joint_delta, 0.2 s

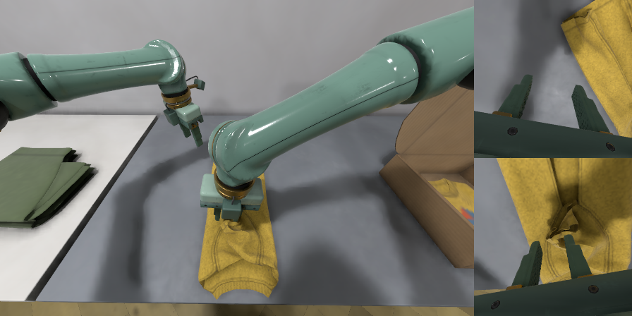R joints 133 9 -113 119 124 -65 118, 383 23 69, 0 13 -99, 0 -99 -13, 31. L joints 120 28 -102 80 133 -98 36, 615 139 116, 6 -7 -100, -70 -71 1, 55. Torso joints 190. Base. Head 0 45. Camera 217 0 424, 71 0 -71, 0 -100 0

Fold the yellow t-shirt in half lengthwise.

R497533512474550436391505 L500499500499500500500500 E500500
